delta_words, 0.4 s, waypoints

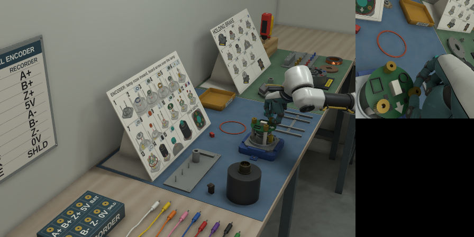R 317 704 1327, 0 100 1, -25 -1 97, 4, tips 16 35 106, 19 61 108, 6 45 62, -10 43 56, -22 42 51. Base. Camera 797, 0 46 89, 100 0 0

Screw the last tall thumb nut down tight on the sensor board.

R down 1 tipaway 0 open 5t498496500i500504500m500499501r500500500l500500500 B500500500
